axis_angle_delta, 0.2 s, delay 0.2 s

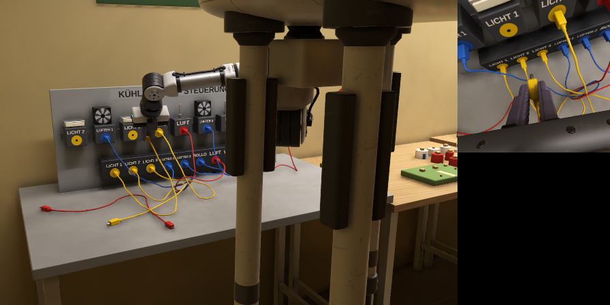R 845 117 210, 62 -8 -78, -12 -99 1, 14. Base. Camera -566 554 508, 86 -45 -24, -46 -89 0

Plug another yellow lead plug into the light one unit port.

position: 6.8 1.1 -0.5; rotation: 0.05 -0.01 1.00 5.2; gripper: 0.0
